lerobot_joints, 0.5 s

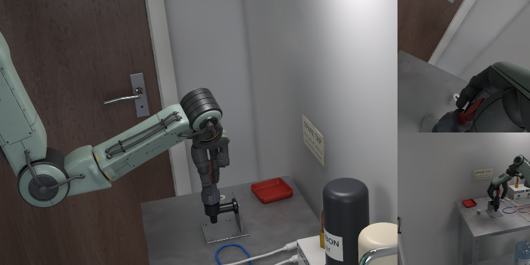R joints -7 5 105 36 -97 -65, 484 171 139, -1 0 -100, 17 99 0, 40, tips 20 27 149, 31 87 150, 8 85 149, -14 50 73. Torso joints 822. Camera 467 -1143 821, 1 92 -39, 99 -6 -12
{"j1.pos": -6.6, "j2.pos": 5.1, "j3.pos": 105.4, "j4.pos": 35.7, "j5.pos": -97.4, "j6.pos": -64.7, "grip.pos": 35, "thumb_x.pos": 20.4, "thumb_y.pos": 26.6, "thumb_z.pos": 148.5, "index_x.pos": 30.9, "index_y.pos": 86.6, "index_z.pos": 149.8, "middle_x.pos": 8.2, "middle_y.pos": 85.3, "middle_z.pos": 149.5, "ring_x.pos": -13.9, "ring_y.pos": 49.9, "ring_z.pos": 72.5, "t1.pos": 821.7}

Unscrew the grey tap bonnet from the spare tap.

{"j1.pos": -14.1, "j2.pos": -5.9, "j3.pos": 117.6, "j4.pos": 14.8, "j5.pos": -77.4, "j6.pos": -23.2, "grip.pos": 34, "thumb_x.pos": 20.7, "thumb_y.pos": 26.9, "thumb_z.pos": 148.3, "index_x.pos": 31.0, "index_y.pos": 85.6, "index_z.pos": 150.1, "middle_x.pos": 8.2, "middle_y.pos": 85.0, "middle_z.pos": 149.9, "ring_x.pos": -13.9, "ring_y.pos": 48.7, "ring_z.pos": 78.5, "t1.pos": 821.8}
